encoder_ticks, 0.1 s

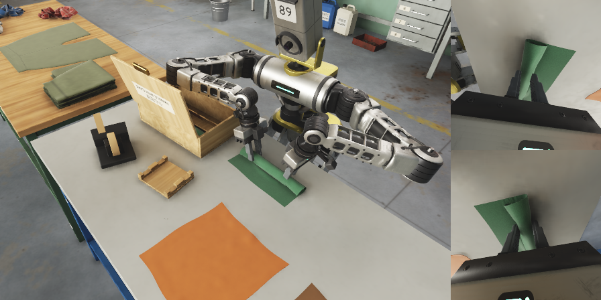R joints 99 21 -90 121 94 -74 17, 311 33 22, 3 27 -96, -99 11 0, 27. L joints 88 65 -73 128 -73 90 -32, 327 185 48, -4 -26 -96, 99 -12 -1, 20. Torso joints 229. Base. Camera 1009 524 780, -56 -51 -66, -67 74 0
3170,2287,1029,3419,3119,1206,2238,27,3049,2784,1219,3504,1222,3071,1687,20,229,0,0,2048

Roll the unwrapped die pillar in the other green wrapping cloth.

3170,2287,1029,3419,3121,1206,2236,22,3054,2804,1231,3536,1238,3073,1704,16,229,0,0,2048
